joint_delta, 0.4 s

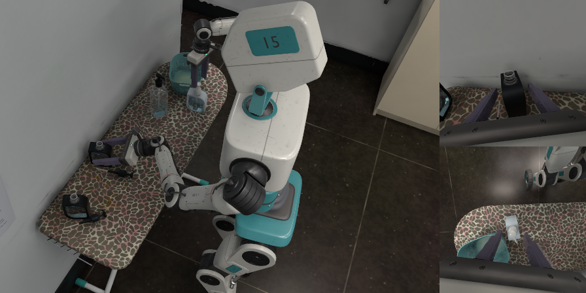R joints 34 88 -43 112 85 -83 42, 354 -454 877, -1 -1 -100, 32 95 -1, 60. L joints 38 -11 -72 51 -36 -64 -86, 630 -49 761, 91 11 -40, 12 -99 0, 85. Torso joints 361. Base. Camera 48 920 2207, 8 -62 -78, -96 -25 10

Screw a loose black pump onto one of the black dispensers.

L515489501445498547522493 B500500500
